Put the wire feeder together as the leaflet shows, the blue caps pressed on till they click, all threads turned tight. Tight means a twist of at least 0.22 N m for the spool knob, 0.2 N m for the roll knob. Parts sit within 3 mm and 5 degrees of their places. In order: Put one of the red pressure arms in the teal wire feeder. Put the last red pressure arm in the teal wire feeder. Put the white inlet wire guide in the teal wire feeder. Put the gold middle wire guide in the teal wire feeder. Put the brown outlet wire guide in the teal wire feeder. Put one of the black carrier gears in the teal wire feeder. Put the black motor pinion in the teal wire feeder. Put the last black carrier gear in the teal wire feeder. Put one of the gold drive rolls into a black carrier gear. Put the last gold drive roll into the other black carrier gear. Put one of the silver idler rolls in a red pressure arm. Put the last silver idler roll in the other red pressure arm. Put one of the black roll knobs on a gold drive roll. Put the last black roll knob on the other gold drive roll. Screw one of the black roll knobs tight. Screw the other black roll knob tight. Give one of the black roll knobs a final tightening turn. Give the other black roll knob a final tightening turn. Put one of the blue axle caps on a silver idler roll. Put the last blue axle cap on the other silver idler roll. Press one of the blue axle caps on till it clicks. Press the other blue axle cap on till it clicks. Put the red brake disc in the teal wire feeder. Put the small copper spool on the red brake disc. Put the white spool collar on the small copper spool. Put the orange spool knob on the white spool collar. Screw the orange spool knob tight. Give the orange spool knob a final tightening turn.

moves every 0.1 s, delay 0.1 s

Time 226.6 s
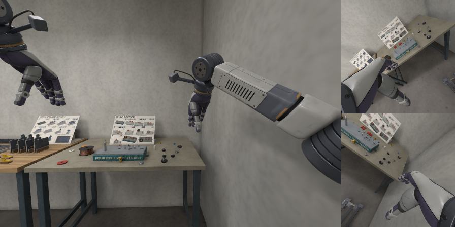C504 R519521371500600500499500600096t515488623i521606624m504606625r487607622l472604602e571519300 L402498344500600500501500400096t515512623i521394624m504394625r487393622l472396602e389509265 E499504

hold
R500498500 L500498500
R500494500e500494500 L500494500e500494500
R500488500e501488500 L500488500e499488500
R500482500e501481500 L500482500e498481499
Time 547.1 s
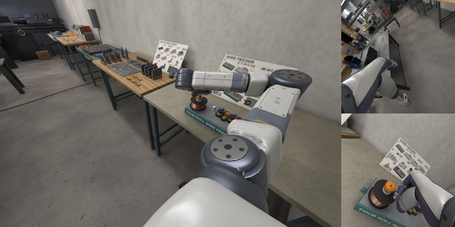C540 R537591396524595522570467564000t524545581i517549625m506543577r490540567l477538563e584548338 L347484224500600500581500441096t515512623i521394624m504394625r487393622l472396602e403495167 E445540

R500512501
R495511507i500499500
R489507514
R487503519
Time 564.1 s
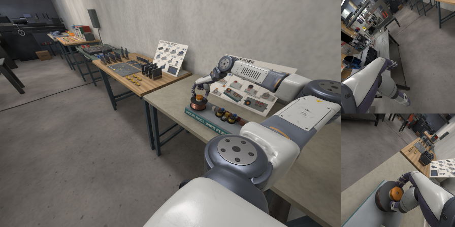C540 R538596404500600500420500560050t515514624i524579625m506579625r490540566l478539560e598549320 L347484224500600500581500441096t515512623i521394624m504394625r487393622l472396602e403495167 E445540

Rt500505500i500495500m500495500
Rt500505500
Rt500505500i500495500m500495500
Rt500504500i500495500m500495500
Rt500504500i500495500m500495500
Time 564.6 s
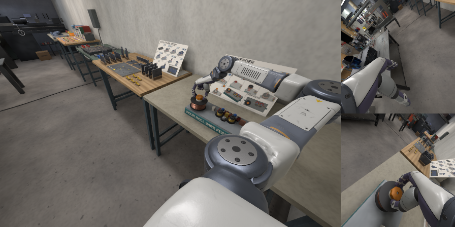C540 R538596404500600500420500560039t515520624i524574625m506573625r490540566l478539560e598549320 L347484224500600500581500441096t515512623i521394624m504394625r487393622l472396602e403495167 E445540

Rt500504500i500495500m500495500
Rt500499500i500495500m500501500
Rt500506499i499498500m500497499
Rt501517496i499493498m500492497r500500498l501500498
Rt501522495i498491498m500489497r500500497
R501500500501508499500r500500497l501500497
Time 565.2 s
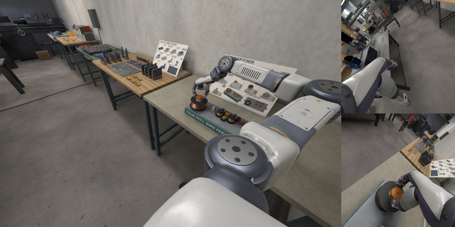C540 R538596404500600500420500560032t515522624i524569625m507570625r490540565l479539559e598549320 L347484224500600500581500441096t515512623i521394624m504394625r487393622l472396602e402495167 E445540

R501500500501520499500i499490498m499489497r500500497
R501500500500530500500r500500497l501500497
R501500500500534500500t503523494i498489497m499487496r500500497e501481492
R501500501500529500500t504526492i498488496m499486495r500500497l500500498
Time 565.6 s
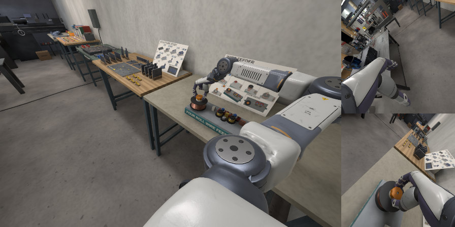C540 R538596404500600500439500580032t513523624i524568626m506571626r490540561l479539555e599543317 L347484224500600500581500441096t515512623i521394624m504394625r487393622l472396602e403495167 E445540

R501500501500521500500t506528491i498487496m499484494r500501497l500500498
R501500500500499500500l500500498
Rr500501498l500501498
hold
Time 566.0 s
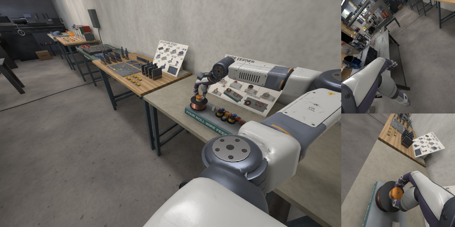C540 R538596404500600500453500588031t514523624i524568625m506571625r491541558l479539553e599541316 L347484224500600500581500441096t515512623i521394624m504394625r487393622l472396602e403495167 E446540

hold
R500500500r499501499l500501499
hold
R500500500500505500500
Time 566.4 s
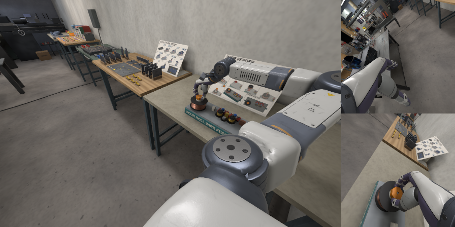C540 R538596404501600500451500587031t515523624i524568625m506571625r490542556l478541551e598541316 L347484224500600500581500441096t515512623i521394624m504394625r487393622l472396602e403495167 E446540

R500500500500511500500i498486496r500502499l500501500
R500500500500515500500
R501500500500517500500
R501500500500518500500
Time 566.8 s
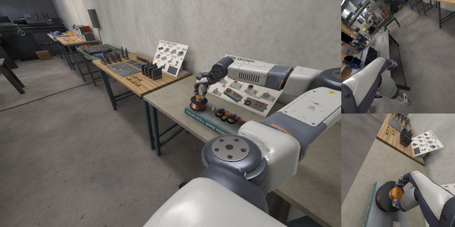C540 R538596404500600500464500593031t513523624i525568625m506571625r490543556l478542551e598540317 L347484224500600500581500441096t515512623i521394624m504394625r487393622l472396602e403495167 E445540

R501500500500517500500t508528491i497487496
R501500500500514500500
R501500500500510500500
R501500500500508500500t511528491
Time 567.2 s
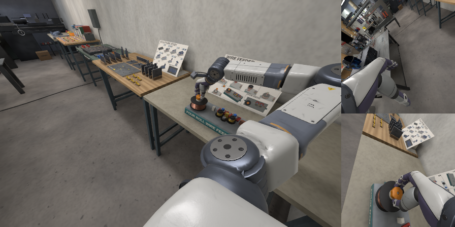C540 R538596404500600500483500599031t511524624i525568625m506571625r490543556l478542551e597537317 L347484224500600500581500441096t515512623i521394624m504394625r487393622l472396602e403495167 E445540

R501500500500507500500
R501500500500506500500e499503503
R501500500500506500500
R501500500500505500500
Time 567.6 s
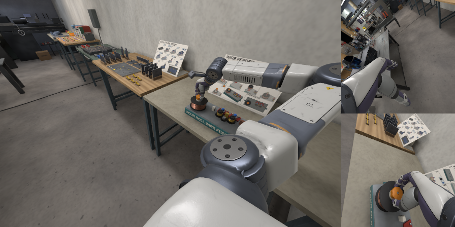C540 R538596404500600500490500600031t512524624i525568625m506571625r490543556l478542551e597537318 L347484224500600500581500441096t515512623i521394624m504394625r487393622l472396602e403495167 E445540

R500500500500499500500t512528491
hold
hold
hold
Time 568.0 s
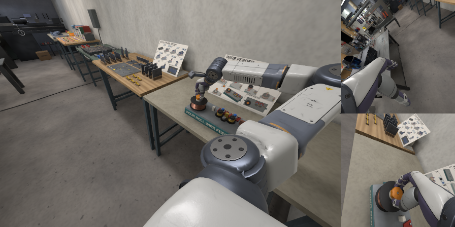C540 R538596404500600500490500599031t513523624i525568625m505571625r490543556l478542551e597538318 L347484224500600500581500441096t515512623i521394624m504394625r487393622l472396602e402495167 E445540

R500500500
Rt508518496i498491498m500490497
Rt501503500i500499500m500498500
Rt500498500i500502500m500502500
Rt500497500i500504500m500504500
Rt501495500i499506500m500505500r500499501l500499501
Rt502496500i499506500m500504500r500499502l500500503
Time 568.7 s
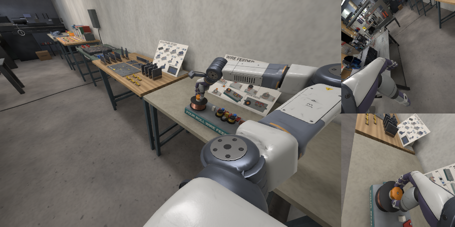C540 R538596404500600500490500600037t512520624i525571625m506574626r490543556l478542551e597538318 L347484224500600500581500441096t515512623i521394624m504394625r487393622l472396602e402495167 E445540

Rt502498500i499503500m501501500r500498506l500499504
Rr500499504l501498506
R500496500t501501500r500499507
R500485500m500499500r500499505l500500502
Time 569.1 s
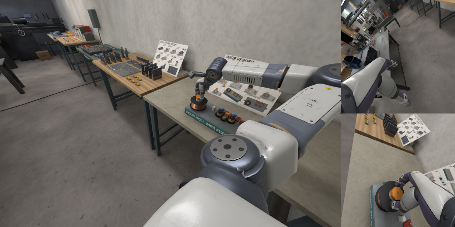C540 R538596404500600500490500600043t514518624i524575625m506576626r490541561l478540557e596538318 L347484224500600500581500441096t515512623i521394624m504394625r487393622l472396602e402495167 E445540

R500471497500498500500r500499503l500500502
R499457490500492500500r500500502
R498451479500485500500r500500501
R496453463500479500500l501499501
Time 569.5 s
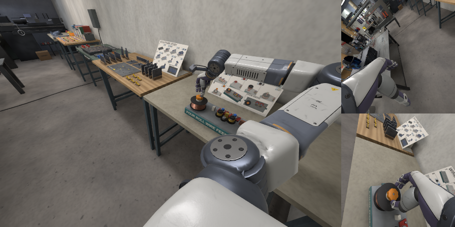C540 R538584402500600500484500599042t514518624i524575625m506575626r490540566l478540559e598536314 L347484224500600500581500441096t515512623i521394624m504394625r487393622l472396602e402495167 E445540

R495462453500477500500
R495470450500477500500
R495478456499481500500e511510476
R496484466499486500500
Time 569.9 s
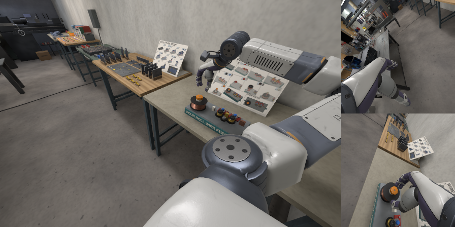C540 R536569385500600501456499590042t515518624i524575625m506575626r490540566l479539560e603538303 L347484224500600500581500441096t515512623i521394624m504394625r487393622l472396602e402495167 E445540

R497489476499491501500
R498493485499495501500
R498496490499497500500
R499498494
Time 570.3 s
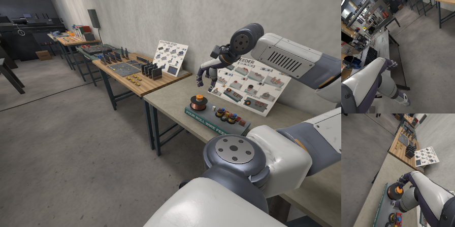C540 R535565376500600501446499584042t515518624i524575625m506575626r490540566l479539560e604539299 L347484224500600500581500441096t515512623i521394624m504394625r487393622l472396602e402495167 E446540

R500499497
hold
hold
hold
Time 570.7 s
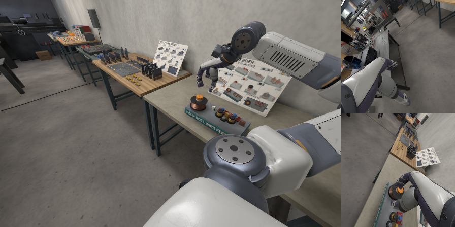C540 R535565374500600500445500584042t515518624i524575625m506575626r490540566l479539560e605539299 L347484224500600500581500441096t515512623i521394624m504394625r487393622l472396602e402495167 E445540

hold
hold
hold
hold
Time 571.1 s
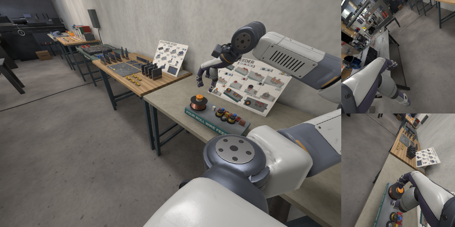C540 R535565374500600500445500584042t515518624i524575625m506575626r490540566l479539560e605539299 L347484224500600500581500441096t515512623i521394624m504394625r487393622l472396602e402495167 E445540

hold
hold
hold
hold
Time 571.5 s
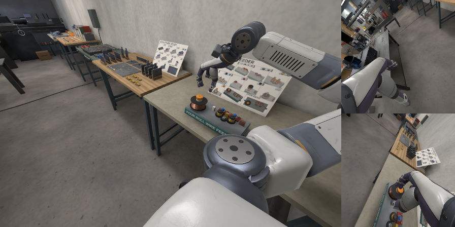C540 R535565374500600500446500584042t515518624i524575625m506575626r490540566l479539560e605539299 L347484224500600500581500441096t515512623i521394624m504394625r487393622l472396602e402495167 E445540

done
